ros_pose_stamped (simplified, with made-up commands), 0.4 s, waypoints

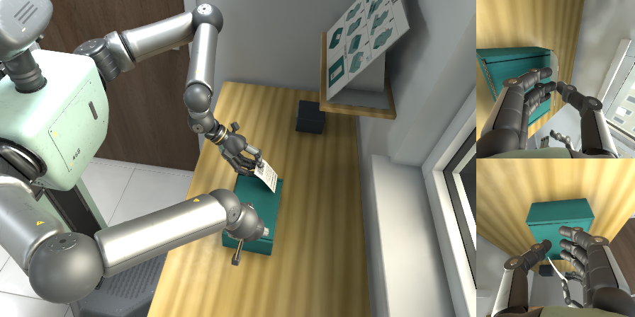R 601 -71 960, 4 42 -91, -100 3 -4, 12, tips 0 -16 145, 23 14 146, 0 14 146, -23 14 146. L 583 148 979, 74 0 -68, 68 -1 74, 0, tips 0 9 144, 23 -15 147, 0 -6 144, -23 -15 147. Base. Camera 655 -537 1810, -12 64 -76, 98 21 1
right_pose: {position: {x: 0.6012, y: -0.0714, z: 0.9600}, orientation: {x: -0.684, y: 0.697, z: 0.138, w: 0.166}}
right_gripper: {position: 0.0121}
right_thumb: {thumb_x: 0.0000, thumb_y: -0.0157, thumb_z: 0.1449}
right_index: {index_x: 0.0230, index_y: 0.0142, index_z: 0.1463}
right_middle: {middle_x: 0.0000, middle_y: 0.0141, middle_z: 0.1462}
right_ring: {ring_x: -0.0230, ring_y: 0.0138, ring_z: 0.1464}
left_pose: {position: {x: 0.5826, y: 0.1482, z: 0.9793}, orientation: {x: 0.650, y: 0.645, z: 0.284, w: 0.284}}
left_gripper: {position: 0.0000}
left_thumb: {thumb_x: 0.0000, thumb_y: 0.0088, thumb_z: 0.1443}
left_index: {index_x: 0.0230, index_y: -0.0146, index_z: 0.1468}
left_middle: {middle_x: 0.0000, middle_y: -0.0057, middle_z: 0.1440}
left_ring: {ring_x: -0.0230, ring_y: -0.0150, ring_z: 0.1467}
base: {forward: 0.0000, left: 0.0000, turn_left: 0.000}

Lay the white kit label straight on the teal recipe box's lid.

right_pose: {position: {x: 0.6009, y: -0.0722, z: 0.9604}, orientation: {x: -0.684, y: 0.697, z: 0.139, w: 0.167}}
right_gripper: {position: 0.0123}
right_thumb: {thumb_x: 0.0000, thumb_y: -0.0161, thumb_z: 0.1450}
right_index: {index_x: 0.0230, index_y: 0.0136, index_z: 0.1466}
right_middle: {middle_x: 0.0000, middle_y: 0.0135, middle_z: 0.1464}
right_ring: {ring_x: -0.0230, ring_y: 0.0133, ring_z: 0.1466}
left_pose: {position: {x: 0.5673, y: 0.0421, z: 0.9790}, orientation: {x: 0.649, y: 0.643, z: 0.287, w: 0.288}}
left_thumb: {thumb_x: 0.0000, thumb_y: 0.0060, thumb_z: 0.1435}
left_index: {index_x: 0.0230, index_y: -0.0145, index_z: 0.1468}
left_middle: {middle_x: 0.0000, middle_y: 0.0004, middle_z: 0.1409}
left_ring: {ring_x: -0.0230, ring_y: -0.0149, ring_z: 0.1467}
base: {forward: -0.0001, left: -0.0001, turn_left: 0.000}
